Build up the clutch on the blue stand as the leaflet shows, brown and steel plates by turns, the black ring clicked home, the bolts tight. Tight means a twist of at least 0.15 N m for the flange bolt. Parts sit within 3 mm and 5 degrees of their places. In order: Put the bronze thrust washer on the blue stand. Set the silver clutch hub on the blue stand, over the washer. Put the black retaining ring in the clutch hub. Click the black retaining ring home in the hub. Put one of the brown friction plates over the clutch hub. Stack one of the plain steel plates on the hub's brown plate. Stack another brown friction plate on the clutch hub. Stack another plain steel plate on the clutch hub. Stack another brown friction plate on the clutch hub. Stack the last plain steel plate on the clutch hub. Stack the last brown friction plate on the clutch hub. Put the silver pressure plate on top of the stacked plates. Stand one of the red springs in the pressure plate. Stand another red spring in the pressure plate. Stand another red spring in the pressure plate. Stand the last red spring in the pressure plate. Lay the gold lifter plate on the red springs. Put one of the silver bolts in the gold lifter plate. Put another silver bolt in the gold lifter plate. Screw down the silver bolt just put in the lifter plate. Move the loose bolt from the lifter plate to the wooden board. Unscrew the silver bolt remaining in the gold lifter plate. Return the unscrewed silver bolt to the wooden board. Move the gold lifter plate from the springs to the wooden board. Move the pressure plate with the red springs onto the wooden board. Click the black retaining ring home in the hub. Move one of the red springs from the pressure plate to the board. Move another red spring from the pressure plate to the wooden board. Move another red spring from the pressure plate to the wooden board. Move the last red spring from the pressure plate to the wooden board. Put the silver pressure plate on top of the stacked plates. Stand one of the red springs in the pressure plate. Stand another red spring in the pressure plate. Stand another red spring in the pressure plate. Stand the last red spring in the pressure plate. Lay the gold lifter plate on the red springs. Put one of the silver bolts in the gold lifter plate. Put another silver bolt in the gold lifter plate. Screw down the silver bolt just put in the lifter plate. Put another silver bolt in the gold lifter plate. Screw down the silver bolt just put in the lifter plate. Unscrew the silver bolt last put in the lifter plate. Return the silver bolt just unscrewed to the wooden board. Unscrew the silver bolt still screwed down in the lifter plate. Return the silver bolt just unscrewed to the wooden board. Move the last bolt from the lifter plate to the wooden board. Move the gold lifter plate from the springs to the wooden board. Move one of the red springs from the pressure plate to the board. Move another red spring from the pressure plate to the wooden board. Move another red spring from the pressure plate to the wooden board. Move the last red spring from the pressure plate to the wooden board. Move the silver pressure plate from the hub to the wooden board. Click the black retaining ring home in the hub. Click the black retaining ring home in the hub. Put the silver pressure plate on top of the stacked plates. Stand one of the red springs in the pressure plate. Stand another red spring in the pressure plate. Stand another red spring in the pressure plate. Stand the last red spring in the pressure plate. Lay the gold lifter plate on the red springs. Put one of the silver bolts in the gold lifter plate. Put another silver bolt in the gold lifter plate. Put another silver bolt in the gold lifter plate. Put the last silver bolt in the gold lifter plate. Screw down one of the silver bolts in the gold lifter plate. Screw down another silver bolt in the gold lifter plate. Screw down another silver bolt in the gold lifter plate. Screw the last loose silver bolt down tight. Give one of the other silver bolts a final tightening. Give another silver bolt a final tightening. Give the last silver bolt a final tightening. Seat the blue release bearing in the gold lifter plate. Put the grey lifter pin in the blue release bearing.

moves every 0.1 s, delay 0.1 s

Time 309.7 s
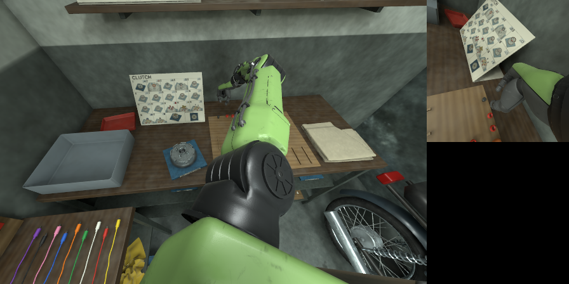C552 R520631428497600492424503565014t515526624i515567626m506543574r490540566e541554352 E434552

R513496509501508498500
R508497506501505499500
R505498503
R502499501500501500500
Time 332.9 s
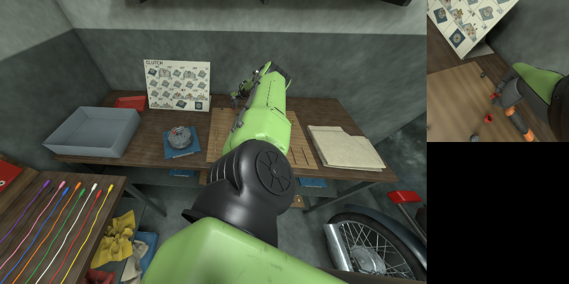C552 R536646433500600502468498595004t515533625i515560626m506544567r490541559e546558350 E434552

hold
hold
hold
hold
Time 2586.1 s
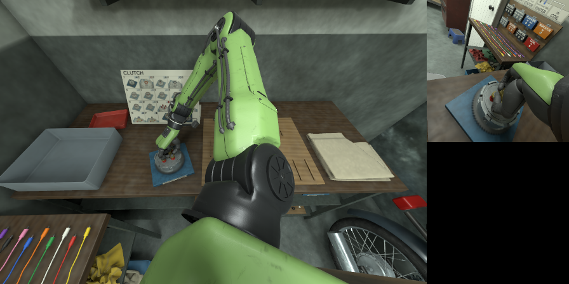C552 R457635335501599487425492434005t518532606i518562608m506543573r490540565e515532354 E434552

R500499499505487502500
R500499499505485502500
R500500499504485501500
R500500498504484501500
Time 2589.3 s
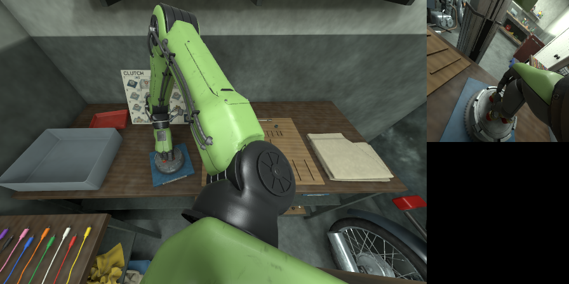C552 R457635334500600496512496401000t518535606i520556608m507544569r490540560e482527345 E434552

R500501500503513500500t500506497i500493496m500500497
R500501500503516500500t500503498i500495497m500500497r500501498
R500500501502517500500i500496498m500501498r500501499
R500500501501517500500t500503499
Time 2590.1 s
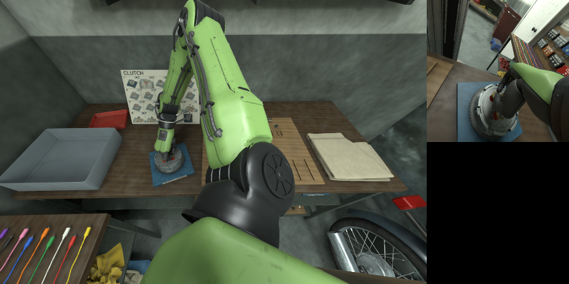C552 R457635334500600500468500405000t518535606i519556608m507545564r490542557e496526350 E434552

R499500501497517500500t501507497i501493496
R500500502497517500500t501506497
R500500502497516499500t501503499i501496498
R500500502496516499500t500504498i501495497
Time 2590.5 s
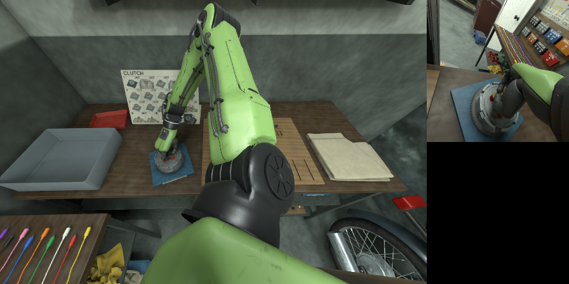C552 R457636335500600496446497416000t518535606i518556608m507544563r489543556e505529352 E434552

R500501502495517498500t500505498i501494497
R500501502494516498500t500506497i501493496
R500501502494515498500t500504498i501494497
R500501501497510499500t500501499i500498499
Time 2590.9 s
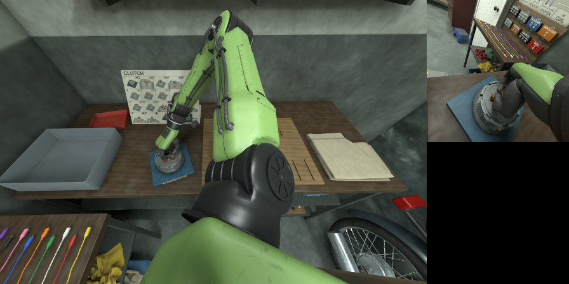C552 R457635335501599488427493432000t518535606i518556608m507544563r489543556e513531354 E434552

Rt500499500i500501500
R500500500500500500500t500497500i500502500
R500500500t500496501i500504500
Rt500498501i499505500m500500501r500500501
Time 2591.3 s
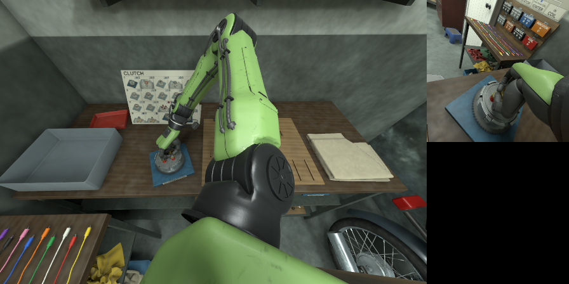C552 R457636335501599487423492437002t518534606i518557608m507544563r489543556e516533354 E434552

Rm500499505r500498505
Rm500500506r500499505
Rm500500506r501499505
Rm500500506r501499505
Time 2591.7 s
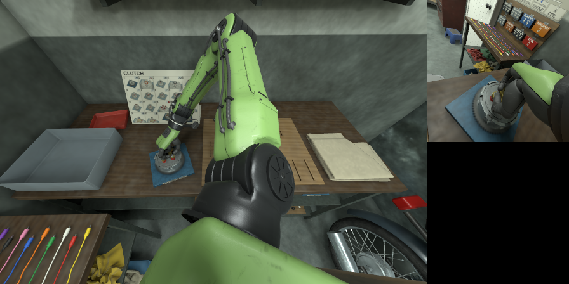C552 R457636335501599487423492436005t518533607i518562608m507544568r489542561e516533354 E434552

R500500500m500499504
Rm500500503r500499503
hold
R500500500500499500500r500500501
R500500499502493501500
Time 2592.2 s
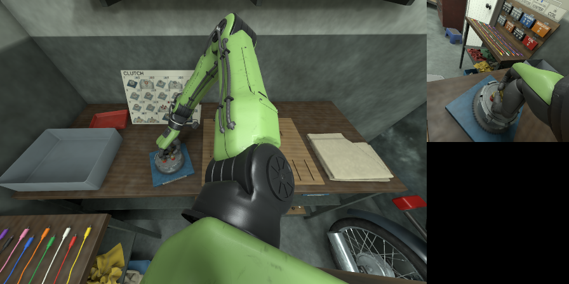C552 R457636335501599487423492436005t518533607i518562608m507544573r490540565e516533354 E434552

R500500499505487502500
R499500499505484502500
R499500499505483501500
R499499499505483501500
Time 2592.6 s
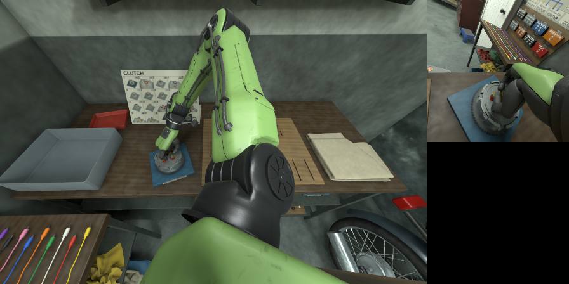C552 R457635335500600493437495422005t518533607i518562608m507544574r490540566e511530353 E434552

R500499499504484501500
R501500499503484501500
R501500499503483500500
R500500499502483500500
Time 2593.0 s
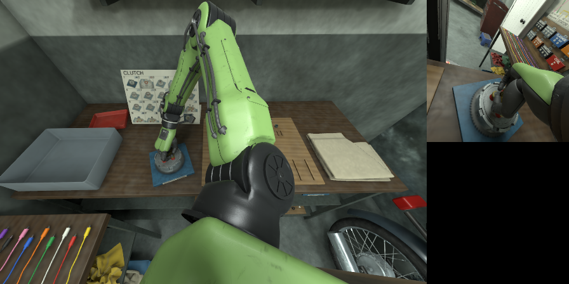C552 R457635335500600498458499409005t518533607i518562608m507544574r490540566e503527351 E434552

R499500499501483500500
R500500499501484500500
R500500499500484500500
R500500499499483500500
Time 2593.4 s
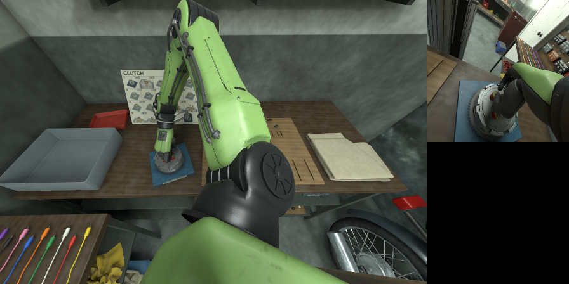C552 R457636334500600500482500402005t518533607i518562608m507544574r490540566e493526349 E434552

R500500499498483500500
R500499500498484500500
R501500500497485499500
R501500500498490499500
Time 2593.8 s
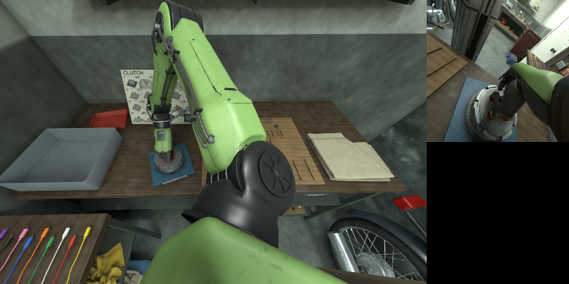C552 R457635334500600497507497400005t518533607i518562608m507544574r490540566e485526346 E434552

hold
hold
Rt500504500i501495500
Ri501494500
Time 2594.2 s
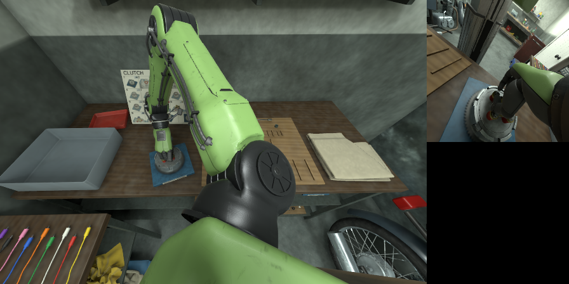C552 R457635334501600496513496401005t518533607i518562608m507544574r490540566e482527345 E434552

Rt500504500
Ri501494499
Rt500497499i500498499
Rt500500498i501496497r500500499
Rt500502498i501496497m500500497r500500497
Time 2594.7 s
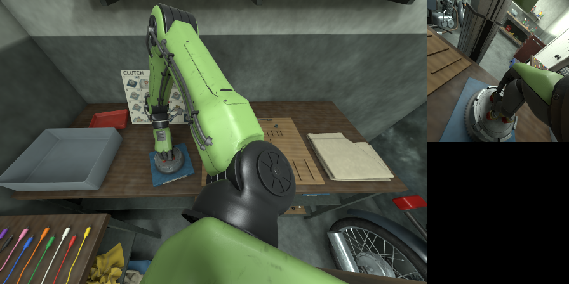C552 R457635334501600496513496401000t518535607i519556609m507544574r490540566e482527345 E434552

R500500500t500504498i501495497
R500500500500501500500t500505498i501494497m500500497r500500497
R500500500502507500500m500500497r500500497
R500500500503513500500t500503499i500495498m500500497
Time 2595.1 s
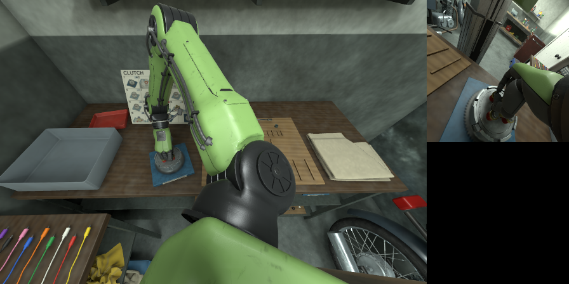C552 R457635334501600496513496401000t518535606i519556608m507544571r490540563e482527345 E434552

R500500501503516501500m500500497r500500497
R500500501502516501500m500500497r500501498
R500500501501516500500m500500497r500501498
R500500501501516500500t500504498i501495497r500501498
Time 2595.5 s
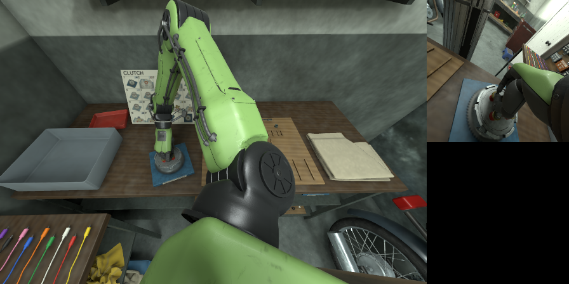C552 R457635334500600500491500400000t518535606i519556608m507544567r490541559e489526347 E434552

R500500501500516500500t500505497i501494496m500501498
R500500501499516500500t501506497i502493496m500501498r500501498
R500500501498516500500i502492496
R500500501498516500500t501507496i502491495
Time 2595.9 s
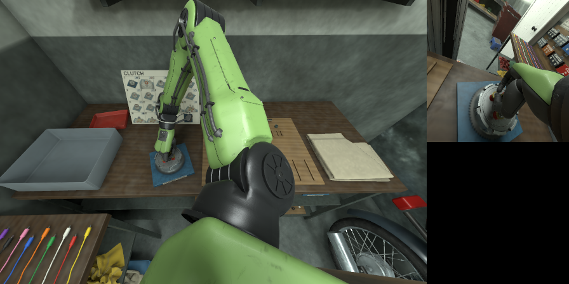C552 R457636335500600500467500405000t517535606i519556608m507545564r490542557e498526350 E434552

R500500501497516500500m500500499r499501499
R500500501497516499500
R500500501496516499500
R500500501495516499500
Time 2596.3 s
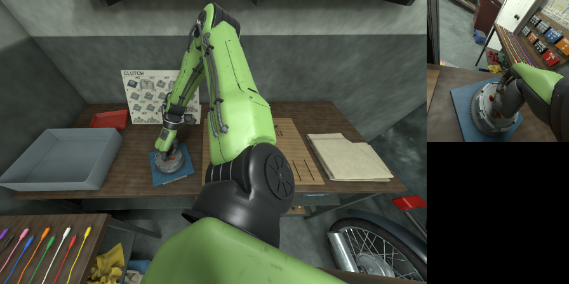C552 R457636335501600497446498416000t518535606i520555609m507545563r489543556e506528352 E434552

R501500501495516499500
R501500501495515499500t500505497i500494496
R500501501497509499500t500502499i500498499
Rt500499500i500501500
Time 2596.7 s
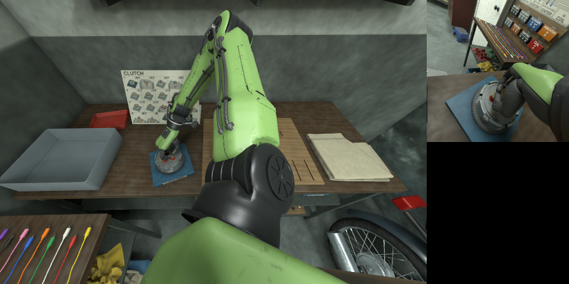C552 R457636335501599489427493432000t518535606i520556609m507545563r489543556e514532354 E434552

R500500500t500497500i500502500
Rt500496501i500504500
Ri500505500m500500501
Rt500499501i499504500m500499505r500498504
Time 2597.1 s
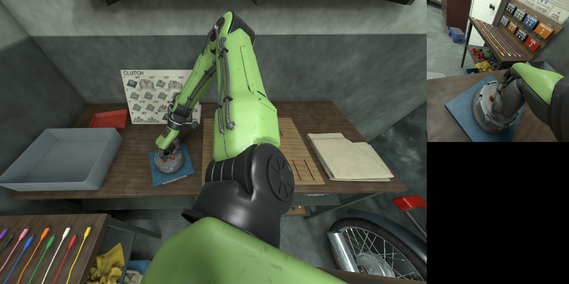C552 R456635335501599488426493434003t518533606i519558609m507545563r489543556e515532354 E434552

Rm500498507r500499505
Rm500498508r501499505
Ri499500499m499500506r501499506
Rm499501504
